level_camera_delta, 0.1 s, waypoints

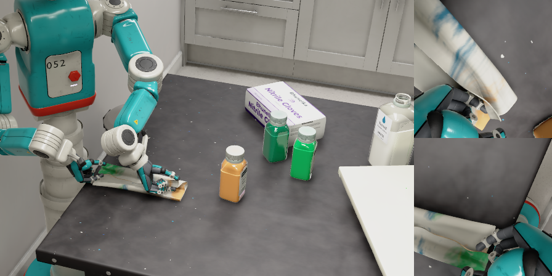R -213 858 1179, 80 25 55, -23 97 -11, 12, tips 10 16 82, 10 46 83, 4 29 49, -6 26 43, -14 26 39. L -44 859 1136, 97 25 -6, 25 -97 -2, 12, tips 10 -16 82, 10 -47 83, 4 -29 49, -6 -26 43, -14 -26 39. Camera 888, 2 54 84, 100 -3 0

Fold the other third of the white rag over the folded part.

R498500494499500500499t500500500i500500500m500500500r500500500l500500500 L498500494499499501501t500500500i500501500m500500500r500500500l500500501
